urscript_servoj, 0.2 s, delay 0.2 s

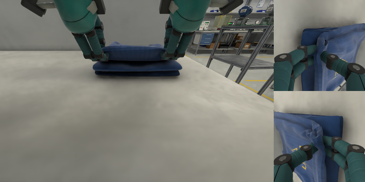R joints 123 57 -95 137 50 -85 -66, 479 -86 880, 65 0 -76, -76 -1 -65, 2, tips 0 -9 142, 12 11 145, -12 11 145. L joints 104 58 -75 139 -133 96 104, 473 96 878, 64 -1 -77, 77 0 64, 1, tips 0 8 142, 12 -10 145, -12 -10 145. Torso joints 384. Base. Head 0 32. Camera 185 0 929, 85 0 -53, 0 -100 0
servoj([2.1415, 0.9867, -1.6621, 2.3954, 0.8753, -1.4830, -1.1563]) # right
rq_move(250) # right
set_thumb([0.000, -0.009, 0.142]) # right
set_index([0.012, 0.011, 0.145]) # right
set_middle([-0.012, 0.011, 0.145]) # right
servoj([1.8122, 1.0056, -1.3151, 2.4260, -2.3278, 1.6721, 1.8130]) # left
rq_move(253) # left
set_thumb([0.000, 0.008, 0.142]) # left
set_index([0.012, -0.010, 0.145]) # left
set_middle([-0.012, -0.010, 0.145]) # left
set_torso([0.384])
set_base([0.000, 0.000, 0.0000])
set_head([-0.0012, 0.5602])

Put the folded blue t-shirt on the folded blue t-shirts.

servoj([2.1220, 0.9916, -1.6636, 2.3821, 0.9046, -1.4530, -1.1764]) # right
rq_move(255) # right
set_thumb([0.000, 0.010, 0.132]) # right
set_index([0.012, -0.005, 0.138]) # right
set_middle([-0.012, -0.006, 0.137]) # right
servoj([1.8023, 1.0193, -1.3195, 2.4095, -2.2811, 1.6331, 1.7978]) # left
rq_move(255) # left
set_thumb([0.000, -0.010, 0.133]) # left
set_index([0.012, 0.007, 0.137]) # left
set_middle([-0.012, 0.006, 0.137]) # left
set_torso([0.387])
